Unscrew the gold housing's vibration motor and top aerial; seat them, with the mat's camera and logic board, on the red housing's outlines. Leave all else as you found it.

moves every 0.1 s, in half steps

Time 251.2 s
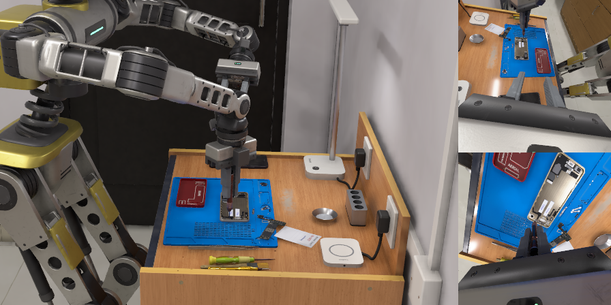C523 R508685640500600500577500563011e465600591 L507658719481560423403500524040e459617803

R500504500500386500500
R500504500500388500500
R500504500500394500500e502502499
R500504500500432500500
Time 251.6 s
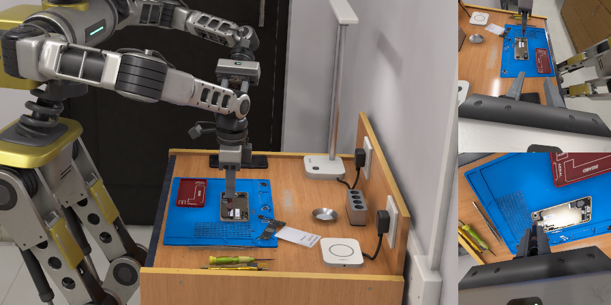C523 R508685640500600500498500600011e465601590 L507658719481560423403500524040e459617803

R500504500500474500500
hold
hold
R498502501
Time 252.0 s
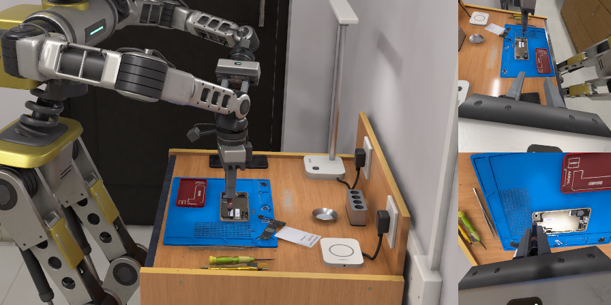C523 R508685640500600500486500599011e465601590 L507658719481560423403500524040e459617803

R498500501
R500496500
R502494499501508502500
R500496500500546500500
